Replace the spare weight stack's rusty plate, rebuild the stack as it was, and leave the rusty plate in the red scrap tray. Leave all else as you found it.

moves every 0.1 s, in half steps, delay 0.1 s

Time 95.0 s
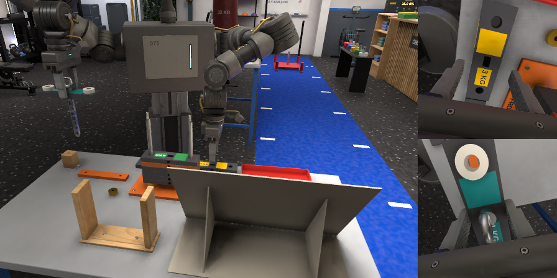C526 R395570466500600500485500401050e344491501 L504625484500600500485500401065e554523499

L468378494
L437400487
L410420476
L396440458
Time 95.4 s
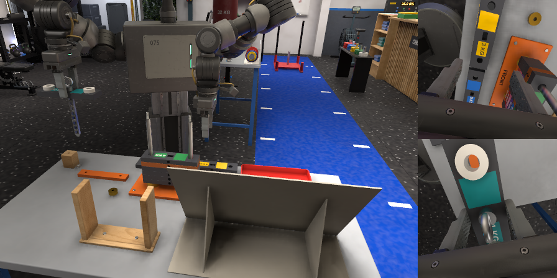C526 R395570466500600500485500401050e344491501 L493604481500600500485500401070e545509502

L400450440e396476490
L414454422e396482494
L432460410e400492497
L451500416e415522486
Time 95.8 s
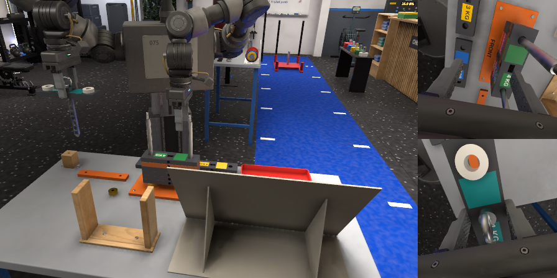C526 R395570466500600500485500401050e344491501 L475595466500600501485501401070e524505500

L467546432e436546479
L484586460494500501500e471562473
L496598485492500501500e499564474
L502590500492500501500e510556479
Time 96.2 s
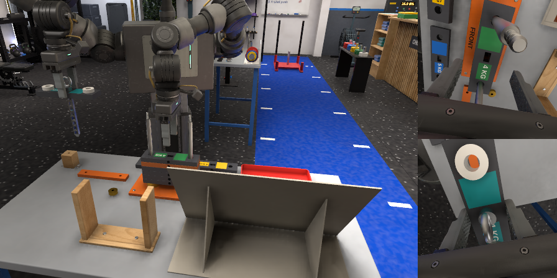C526 R395570465500600500485500401050e344491501 L470608457500600499485499401070e516516496

L504568504e508544485
L504546504e505530491
L502530502e503520494
L500516502
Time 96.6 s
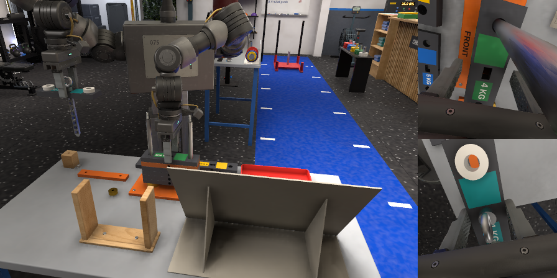C526 R395570466500600500485500401050e344491501 L471619457500600497485497401070e516523493

L502506502500500500460
L502502502500500502460
L502502502500500502460
L502500502498500500460
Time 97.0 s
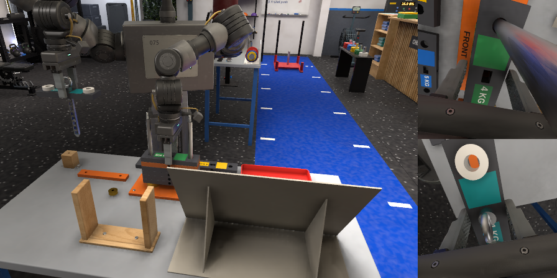C526 R395570466500600500485500401050e344491501 L470620457499600497485497401050e517524493

L502500500498500500490
L502500500500500500490
L502500500500500500490
hold
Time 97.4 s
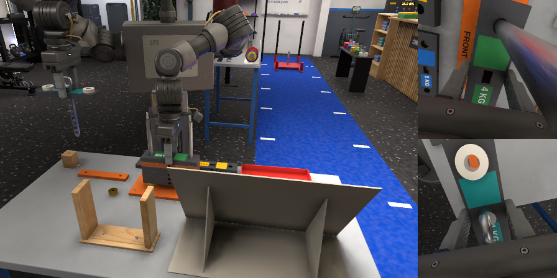C526 R395570466500600500485500401050e344491501 L470620457499600497485497401050e517524493

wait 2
L502492502
L502478502
L502448502500500500500
L500418502502500500500
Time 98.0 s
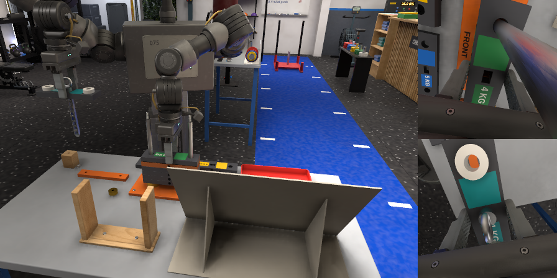C526 R395570465500600500485500401050e344491501 L471617457500600497485497401050e517522494

L500396504504500498500
L500386504504500498500
L500372502e488424535
L500368502e488422539
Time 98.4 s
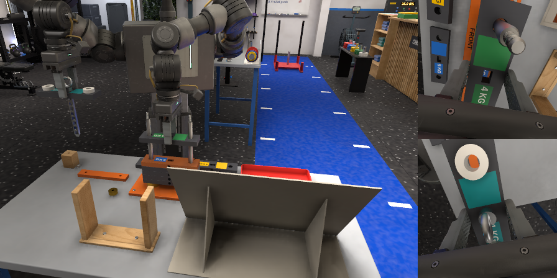C526 R395570465500600500485500401050e344491501 L471596457501600500485500401050e515509498

L502370502e483424542
L503376506e485430543
L522390521e511434542
L544418539e546444535
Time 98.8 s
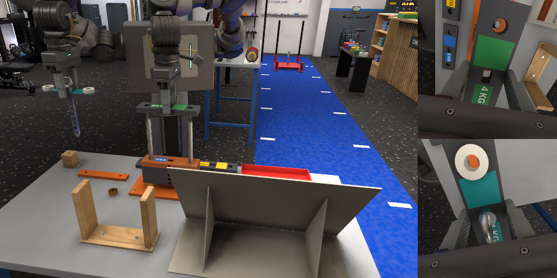C526 R395570465500600500485500401050e344491501 L472573458500600500485500401050e514495506

L566468556e588466522
L579516563e612492511
L583550566e615514501
L577562563e603524500
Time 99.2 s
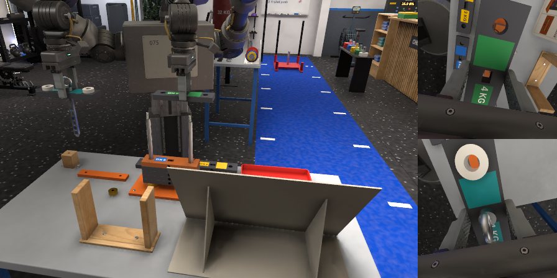C526 R395570466500600500485500401050e344491501 L486574469500600499485499401050e534493509

L566570558e589532496
L558578555e577540495
L551586548e562550489
L546594541e548558483
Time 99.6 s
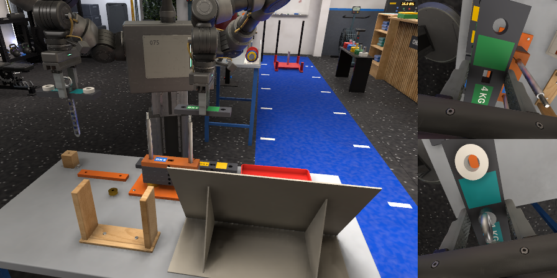C526 R395570466500600500485500401050e344491501 L497589478500600499485499401050e547498508

L537600530e535564478
L528602523e521568474
L516606516e509576471
L509606511e501578470
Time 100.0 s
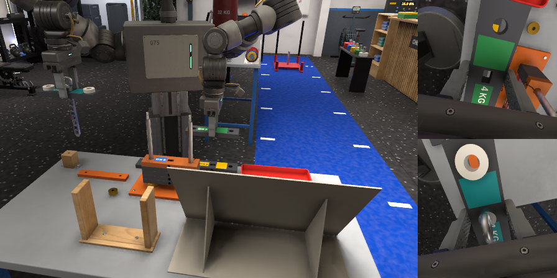C526 R395570465500600500485500401050e344491501 L504614484500600500485500401050e555516502

L503604508e495580471
L502596504e491578475
L500574502e492560483
L500550502e493542489
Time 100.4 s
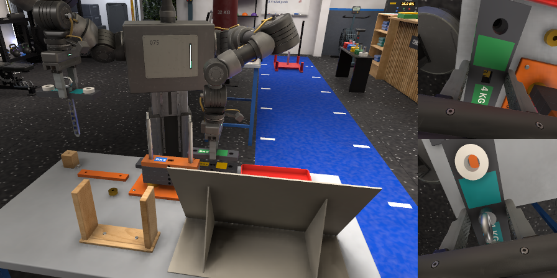C526 R395570465500600500485500401050e344491501 L505635485501600500485500401050e554532497

L500528502e494522495
L500518504e496514498
Le498506500
hold
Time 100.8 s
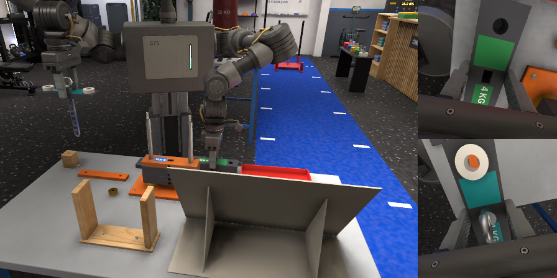C526 R395570466500600500485500401050e344491501 L505640484500600500485500401050e553536496

hold
L502504502500500500515
hold
L502502502
L500492502
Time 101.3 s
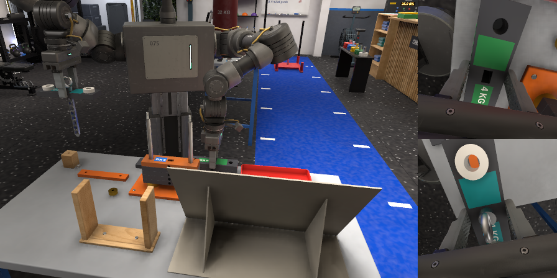C526 R395570466500600500485500401050e344491501 L504640485500600500485500401065e553536496

L500458502
L502418502e508434515
L502386502e511408525
L498370502500500500505e508398533
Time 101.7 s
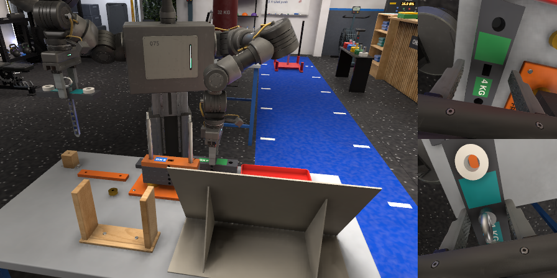C526 R395570465500600500485500401050e344491501 L505629484500600500485500401065e555525499

L480366498e492404531
L459374491e469410525
L424398481e433432508
L399422468e406452495
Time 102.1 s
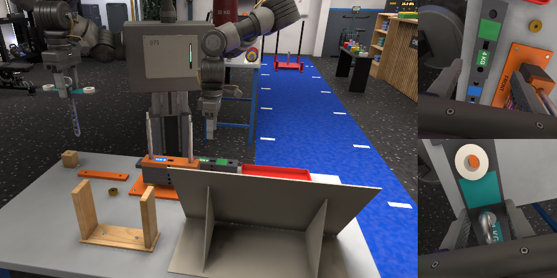C526 R395570466500600500485500401050e344491501 L499604483500600499485499401070e549507504

L391440449e392470490
L399446428e388478491
L416460408e388494491
L437482400e393512488
